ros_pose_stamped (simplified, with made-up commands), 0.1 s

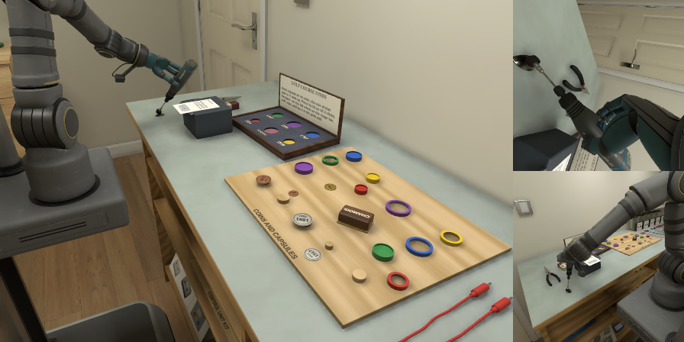R 413 261 118, 58 -56 -60, 70 72 0, 30, tips 13 18 105, 18 60 106, 3 60 105. Base. Camera 135 -854 456, 37 78 -50, 90 -43 0
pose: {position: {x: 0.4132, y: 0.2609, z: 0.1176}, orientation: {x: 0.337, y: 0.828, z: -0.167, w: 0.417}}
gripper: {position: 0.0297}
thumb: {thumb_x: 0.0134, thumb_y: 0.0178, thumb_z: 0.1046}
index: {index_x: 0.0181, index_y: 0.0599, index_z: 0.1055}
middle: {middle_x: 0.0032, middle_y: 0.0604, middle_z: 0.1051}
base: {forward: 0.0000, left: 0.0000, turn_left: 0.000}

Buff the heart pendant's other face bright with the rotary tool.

pose: {position: {x: 0.4129, y: 0.2615, z: 0.1181}, orientation: {x: 0.332, y: 0.814, z: -0.177, w: 0.443}}
gripper: {position: 0.0148}
thumb: {thumb_x: 0.0144, thumb_y: 0.0403, thumb_z: 0.0976}
index: {index_x: 0.0172, index_y: 0.0459, index_z: 0.1015}
middle: {middle_x: 0.0033, middle_y: 0.0522, middle_z: 0.1028}
base: {forward: -0.0001, left: 0.0000, turn_left: 0.000}
